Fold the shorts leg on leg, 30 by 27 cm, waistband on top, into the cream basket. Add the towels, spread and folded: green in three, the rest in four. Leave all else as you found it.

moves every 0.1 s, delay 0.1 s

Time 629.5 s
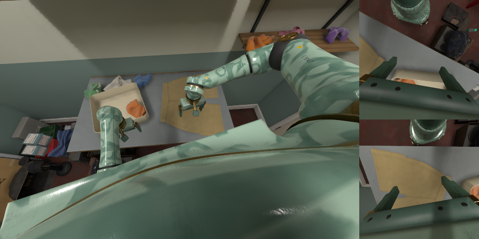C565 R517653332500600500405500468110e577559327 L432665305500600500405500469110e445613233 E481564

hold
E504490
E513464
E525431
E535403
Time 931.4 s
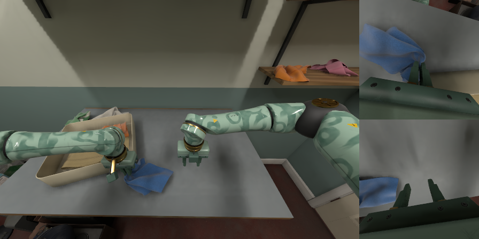C541 R514623317501600500600499499046e582548304 L446632311500600500400500501006e384554281 E500540

hold
hold
hold
L500499499500500500540
L500499499500500500540
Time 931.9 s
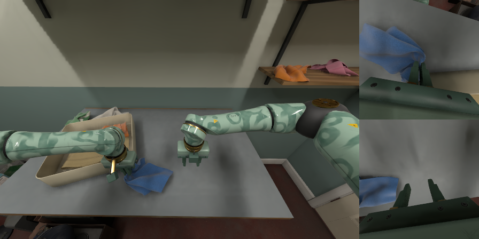C541 R514623317500600500600500500046e582548304 L446632312500600500400500500006e384554281 E500540

L500500500500499500533
hold
hold
hold
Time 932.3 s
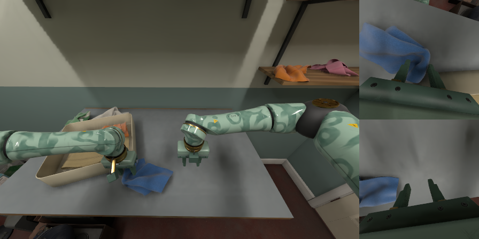C541 R514623317500600500600500500046e582548304 L446632312500600500400500500046e384554281 E500540

L500499499
hold
R498500500 L500498500
R493501500500497500500 L499491499
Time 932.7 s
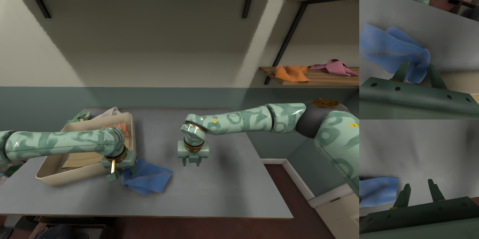C541 R514623317500600500600500500046e582548304 L446632311500600500400500500050e384554281 E500540

R487502500500494501500 L497483498
R480505500500491501500 L494477498500500499500
R475508500500489501500 L492473497500501499500
R472511500499489502500 L491473496502504500500
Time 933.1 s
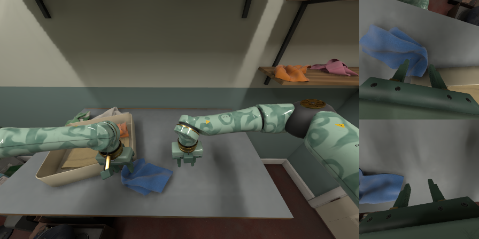C541 R507625317499600500599501511046e577549305 L444624311500600500400500500050e382551279 E500540

R471513500499490502500 L490474496504507500500
R472516499500490502500 L490476496505508500500
R476519498501490502500 L490479496505508500500
R482522498501492502500 L492483498505508500500
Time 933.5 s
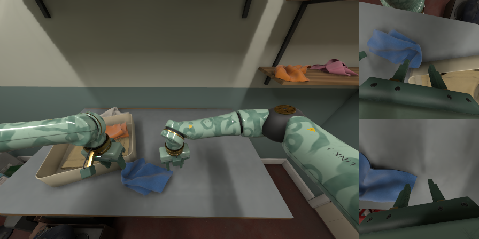C541 R494631317497600498596504526046e565554306 L440613309501600507400500510050e377546272 E500540

R489524498500494501500 L494487499505507499500
R495520499500496501500 L496492500504506499500
R498514499 L498496500503504500500
R499507499
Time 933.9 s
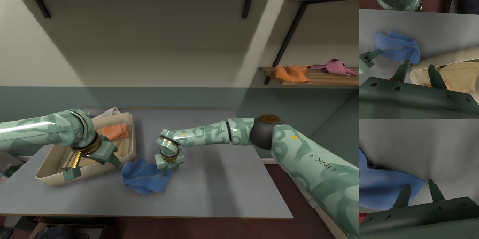C541 R490641317495600498594505534046e559561305 L437608309503599513402501520050e373545266 E500540

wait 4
R501501500
hold
R500502500
hold
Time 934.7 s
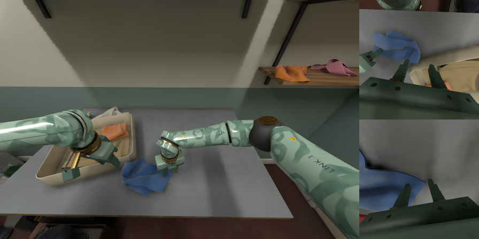C541 R490642317495600498594506534046e559562305 L437608309503599514402500521050e373545266 E500540

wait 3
R501502499500500499460
R501502500500500499460
R501501500500500500466
R502502500 L500499500
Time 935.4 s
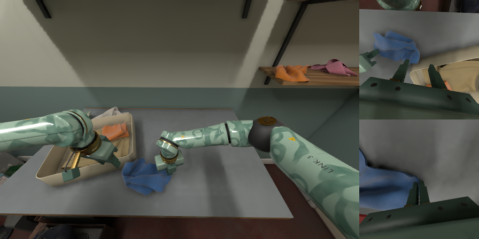C541 R490642316495600497594506534003e559562305 L437608309503599514402500521050e373545266 E500540

hold
hold
hold
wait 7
R502492501501501498500 L501499499501502500500
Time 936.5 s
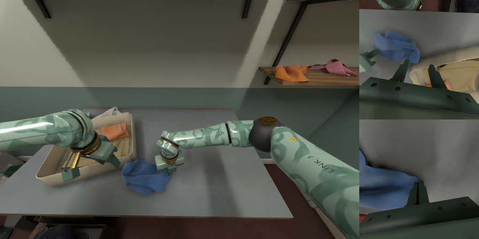C541 R490642316494600498594506534003e559562305 L437608309503599514402500521050e373545266 E500540

R504480501501503497500 L502498499502504499500
R505467501501504497500 L504497500503505499500
R506459501501505497500 L505497500504506499500
R507456502501508497500 L507497499505507498500
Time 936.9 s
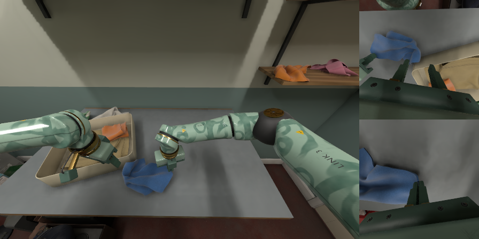C541 R491632317498600500595502530003e560556306 L438607309505598517404500526050e372545265 E500540

R509457503500510497500 L508498500507508498500
R511457503500512499500 L509499501508508497500
R514458505500513500500 L510499501508507496500
R516458507499514500500 L512500500508507496500
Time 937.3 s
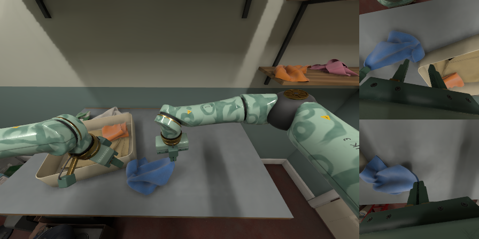C541 R496613318500600501599500514003e564544306 L442606310511596526407501538050e371546263 E500540

R518459507499514499500 L514500501508507496500
R520460508500513499500 L515500501508507496500
R520460508500513500500 L516499501508508496500
R521460509500514500500 L519499500508508496500
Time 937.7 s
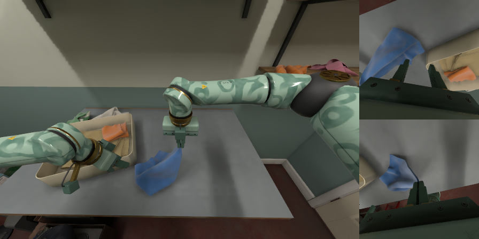C541 R504595322501600501600499494003e572533305 L448607310520591535412501548050e371548262 E500540

R521461509500515500500 L521500501508508496500
R521463510501515500500 L525501501508507495500
R522463511501515500500 L530502501508508493500
R523463512501515500500 L535504501508508493500
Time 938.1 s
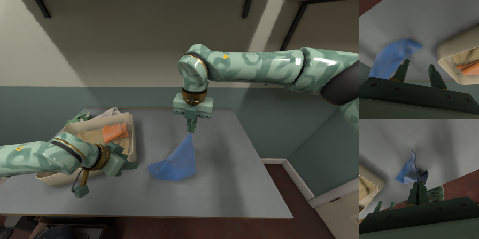C541 R512581326500600501597500475003e580524301 L456607311529586542417500556050e372551264 E500540

R524464512501515500500 L539505499508508493500
R525466513501516500500 L544505498509508493500
R525467513501515500500 L545505498508507493500
R520474510501512500500 L536504499506505495500
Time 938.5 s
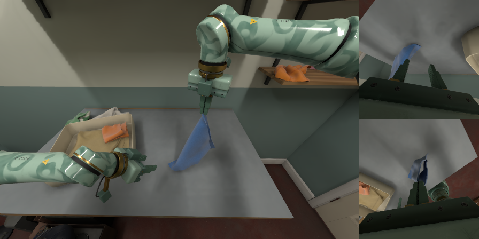C541 R523563332500600503587501451003e586516297 L476609310545575548426501567050e378559273 E500540

R513483506501508500500 L524502499504504497500
R506492503 L512501499503502498500e507504507
Le502500503
hold
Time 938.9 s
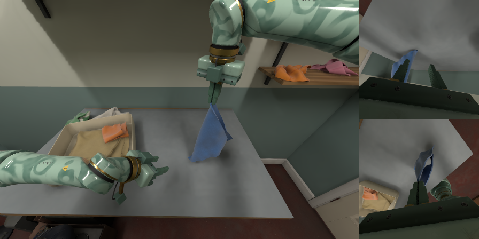C541 R528557335500600504582502443003e588512294 L485610310550571550429500571050e385565279 E500540

hold
R500499499
hold
hold
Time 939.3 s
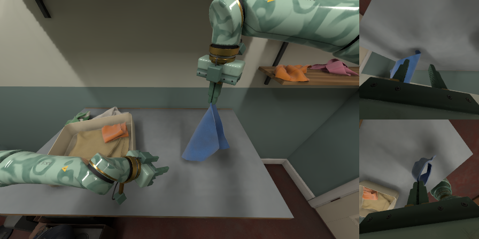C541 R528557334500600504582502443003e588512294 L485610310550570550429500571050e385564279 E500540

R500500499500501500500 L500500499
hold
L500500499
R500499499
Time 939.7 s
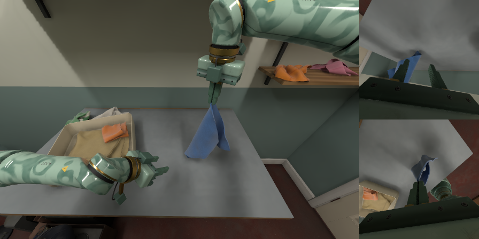C541 R528557334500600504582502443003e588512294 L485610310550571550429500571050e385565279 E500540

hold
hold
hold
hold
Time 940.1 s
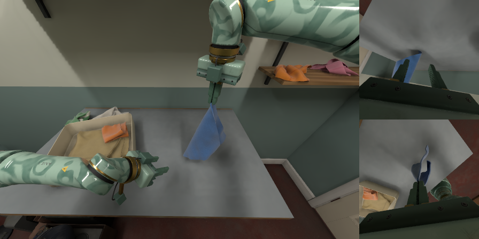C541 R528557334500600503582502443003e588512294 L485610310550571550429500571050e385565279 E500540

hold
hold
hold
hold
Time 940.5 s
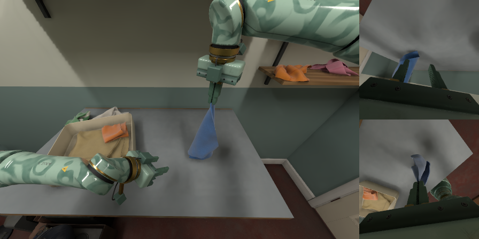C541 R528557334500600504582502443003e588512294 L485610310550571550429500571050e385565279 E500540

hold
hold
hold
hold
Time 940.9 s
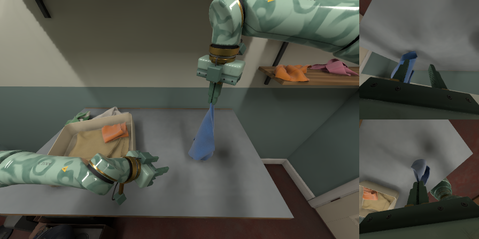C541 R528557334500600504582502443003e588512294 L485610310550571550429500571050e385565279 E500540

hold
hold
hold
hold
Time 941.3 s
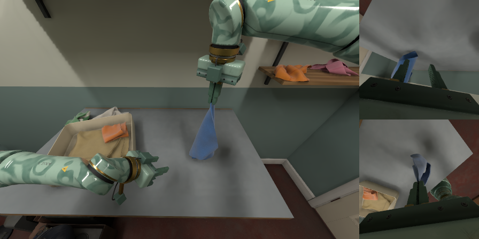C541 R528557334500600504582502443003e588512294 L485610310550571550429500571050e385565279 E500540

hold
hold
hold
hold
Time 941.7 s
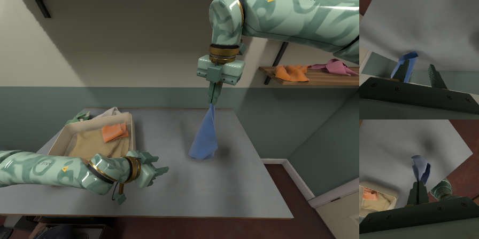C541 R528557334500600504582502443003e588512294 L485610310550571550429500571050e385565279 E500540

hold
hold
hold
hold
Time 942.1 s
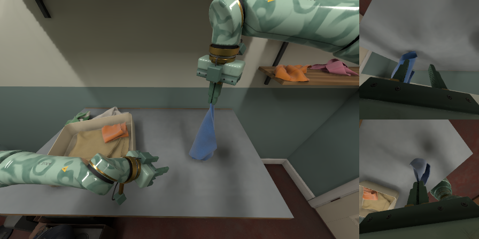C541 R528557334500600504582502443003e588512294 L485610310550571550429500571050e385565279 E500540

hold
hold
hold
hold
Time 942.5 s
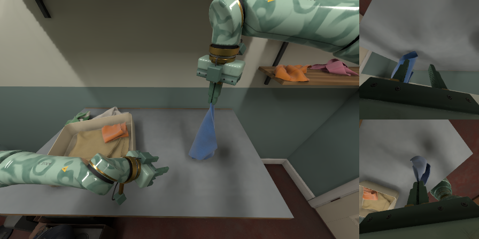C541 R528557334500600504582502443003e588512294 L485610310550571550429500571050e385565279 E500540

hold
hold
hold
hold
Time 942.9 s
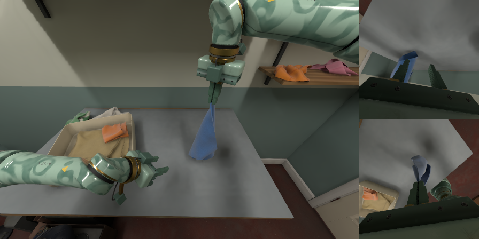C541 R528557334500600504582502443003e588512294 L485610310550571550429500571050e385565279 E500540

hold
hold
hold
hold
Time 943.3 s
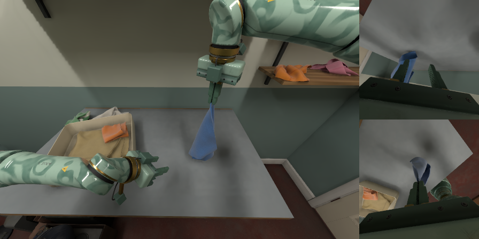C541 R528557334500600504582502443003e588512294 L485610310550571550429500571050e385565279 E500540

hold
hold
hold
hold
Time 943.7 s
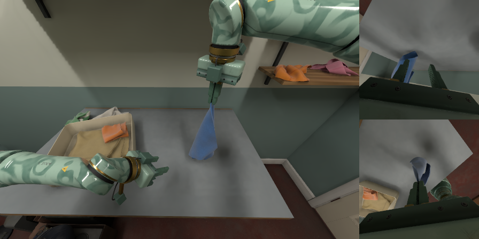C541 R528557334500600504582502443003e588512294 L485610310550571550429500571050e385565279 E500540

hold
hold
hold
hold
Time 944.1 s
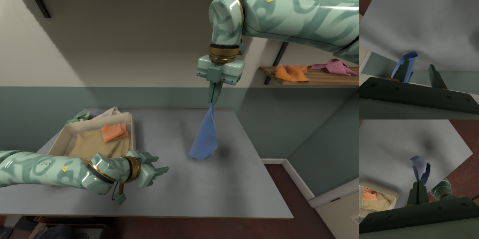C541 R528557334500600504582502443003e588512294 L485610310550571550429500571050e385565279 E500540

hold
hold
hold
hold
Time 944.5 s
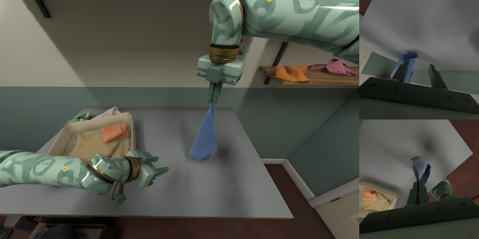C541 R528557334500600504582502443003e588512294 L485610310550571550429500571050e385565279 E500540

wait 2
R500498500501496500500
R500497500501492500500
R501495501501488499500
R501494501501485499500
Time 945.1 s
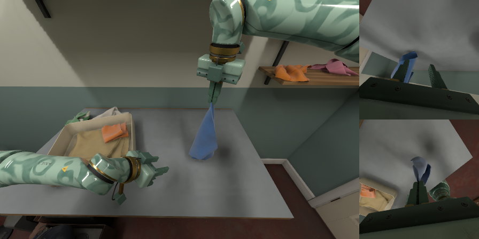C541 R528556334500600504586502450003e588511294 L485610310550571550429500571050e385565279 E500540

R500494501501484500500
R500495502501484500500
R500497502502484499500
R500498502502483499500
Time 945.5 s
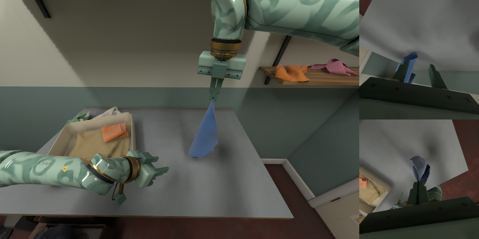C541 R528554335500600506596502472003e588510293 L485610310550571550429500571050e385565279 E500540

R500498502501483499500
R501498502501484499500
R501498502501484499500
R500498502501483499500
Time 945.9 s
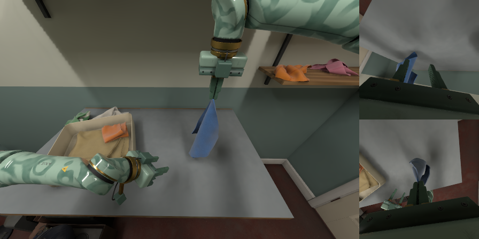C541 R529553336500600508600501493003e588509292 L485610310550571550429500571050e385565279 E500540

R500499502501483498500
R500499502501484498500
R500499502501484499500
R500499502501484499500
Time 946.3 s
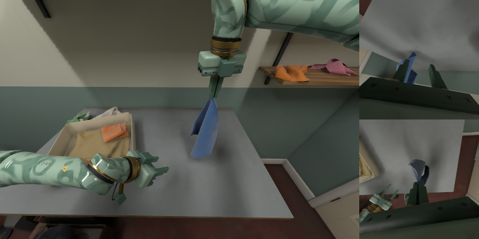C541 R529553338500600509598498521003e588508292 L485610310550571550429500571050e385565279 E500540

R500499501501484499500
R500499501501483498500
R500499502501483498500
R500499502501484499500
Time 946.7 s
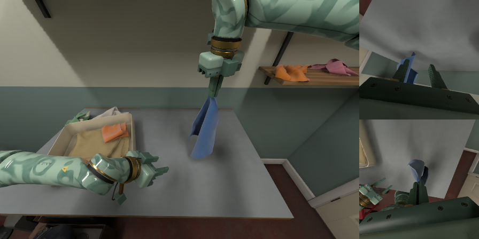C541 R529553339499599510589496545003e587508292 L485610310550571550429500571050e385565279 E500540

R500500501501484499500
R500500500500484498500
R500499501500484498500
R500499501500484498500
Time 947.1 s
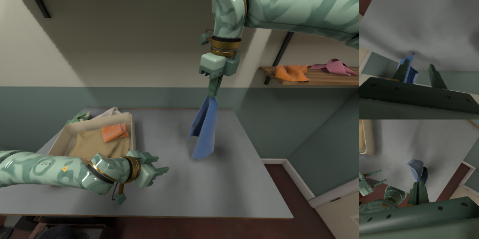C541 R528553339499599511575494565003e587507292 L485610310550571550429500571050e385565279 E500540

R500499500500483498500
R500499500500483498500
R500499501500484498500
R500500501500485498500
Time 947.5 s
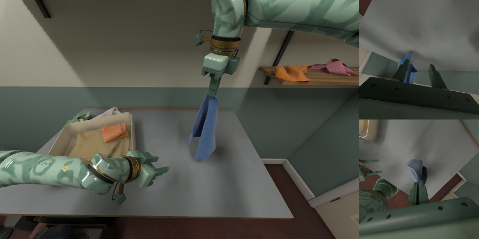C541 R528553340499599510557492582003e587507292 L485610310550571550429500571050e385565279 E500540

R500500500501488499500
R500500499501492500500
R500499499500495500500
hold
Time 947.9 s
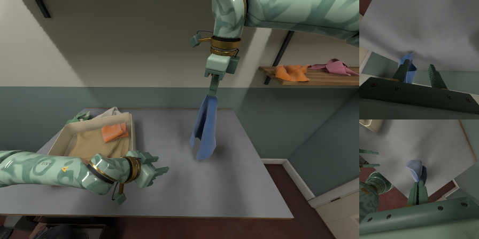C541 R528553340499599511543491590003e587507292 L485610310550571550429500571050e385565279 E500540

hold
hold
hold
hold
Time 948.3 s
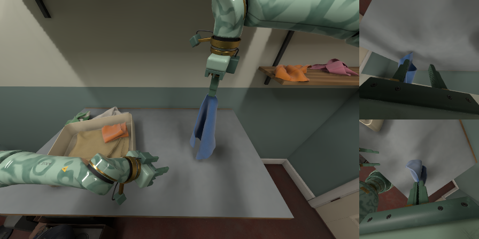C541 R528553340499599511542491590003e587507292 L485610310550571550429500571050e385565279 E500540

hold
hold
hold
hold
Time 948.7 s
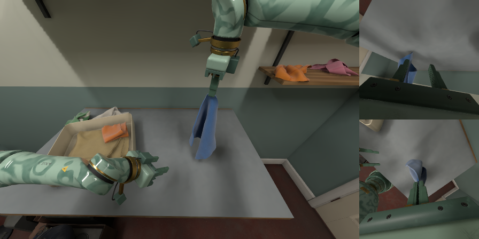C541 R528553340499599511542491590003e587507292 L485610310550571550429500571050e385565279 E500540

hold
hold
hold
L507498503500497500494
L515496508500493500500
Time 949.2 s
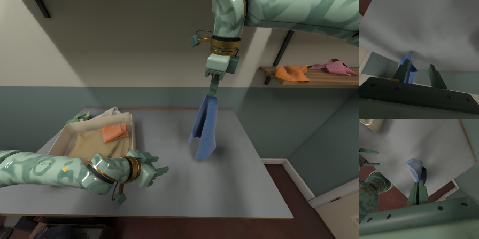C541 R528553340499599511542491590003e587507292 L485610310550571550429500570049e385565279 E500540

R501500500 L523494512500490500500
L528493515500487500500
L529494516500485500500
L528495516500485500500
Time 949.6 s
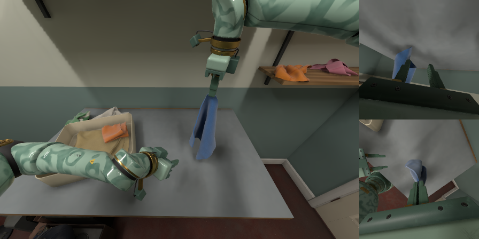C541 R528553340499599511542491590003e587507292 L496608316541571558418500558044e398568289 E500540

L527496517500484501500
L527497517500484501500e549501518
L524498517500485500500
L518500519500487500500
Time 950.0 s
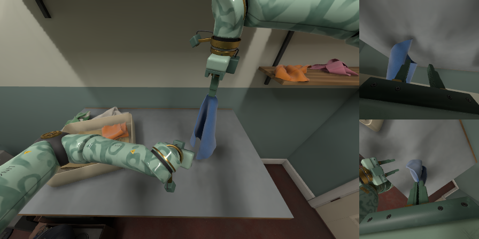C541 R528553340499599511542491590003e587507292 L507607324526571565407500537044e419571299 E500540

L513505524500491500500
L509509528500495500500
L504510524
L501508517501499499500
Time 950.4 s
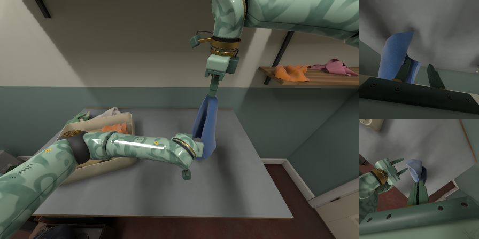C541 R528553340499599511542491590003e587507292 L513609335517571568403500525044e430572301 E500540

L500504508
hold
hold
hold
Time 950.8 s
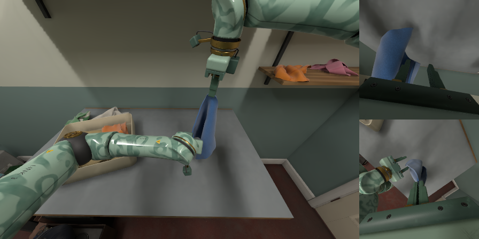C541 R528553340499599511542491590003e587507292 L513611338517571569403500524044e431572300 E500540

L499500500
hold
hold
hold
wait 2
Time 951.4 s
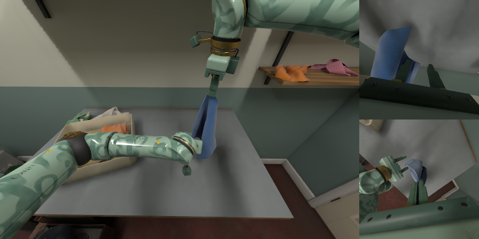C541 R528553340499599511542491590003e587507292 L513611338517571569403500524044e430573300 E500540

hold
hold
hold
hold
L500499499500500500460
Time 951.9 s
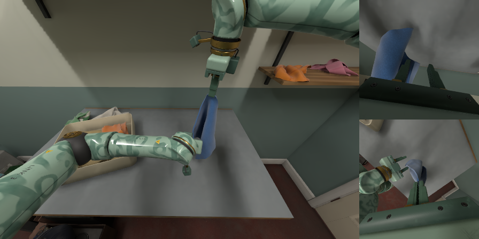C541 R528553340499599511542491590003e587507292 L513611338517571569403500524044e430573300 E500540

L500499499500500500460
L500499500500500500468
hold
hold
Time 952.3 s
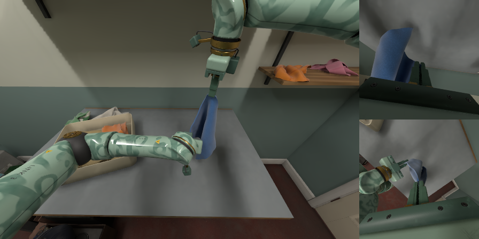C541 R528553340499599511542491590003e587507292 L513611338517571569403500524003e430572300 E500540

L500500499
hold
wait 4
R500500500501499500500 L495497500499504501500
R500500502502498501500 L490495501497507503500
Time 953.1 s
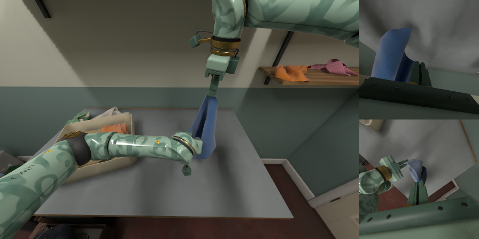C541 R528553340499599511542491590003e587507292 L513611338518571568403500525003e430572300 E500540

R500501503502497501500 L484492502496510504500e477483501
R500502505503496501500 L481490503495513504500
R500503506503496502500 L480488504494515505500
R501503506503496502500 L481488504494515505500
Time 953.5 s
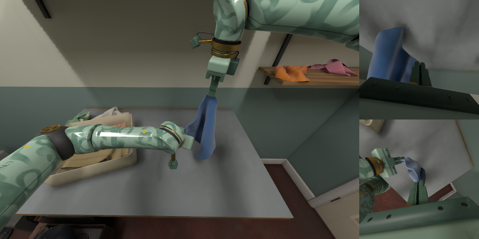C541 R529554342496599514538488592003e588508292 L505608339524576560409497541003e421567300 E500540

R502504506504496502500 L482488505495515505500
R501505506504496502500 L483487506495515505500
R501505507503496502500 L483486507495514505500
R502505508503495502500 L484486507495514505500
